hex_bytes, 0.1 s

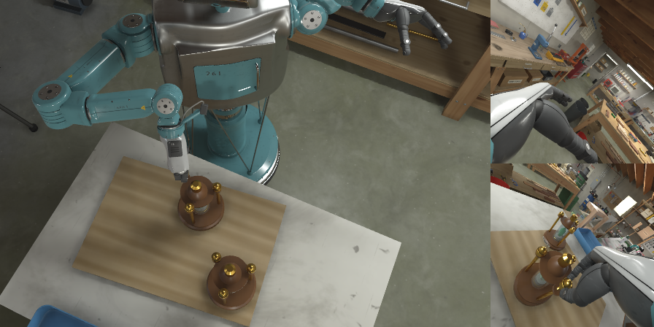R -157 1247 542, -1 100 0, 9 0 -100, 10, tips 15 29 124, 16 62 125, 7 45 63. L 410 937 720, 37 15 -92, -89 -23 -40, 96, tips 15 12 123, 21 -106 124, 4 -106 125. Camera 1437, 0 91 42, 100 0 0

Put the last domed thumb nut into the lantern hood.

8037FB80E7F980A804FFF800800800800800800800800800800800800800800800000800800800800800800800800800
